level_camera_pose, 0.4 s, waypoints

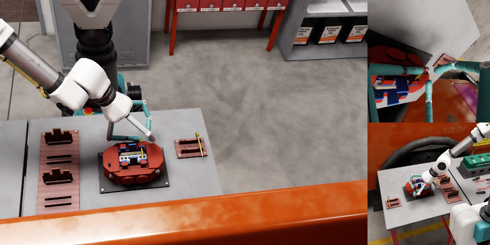R -5 962 723, 59 81 -4, 79 -56 24, 26, tips 0 -20 168, 17 9 168, -17 10 167. Camera 1027, 8 77 64, 100 -10 0
R499740431559581496579444524026t500500500i500500500m500500500

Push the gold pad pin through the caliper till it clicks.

R500740426559581496579443524026t500501499
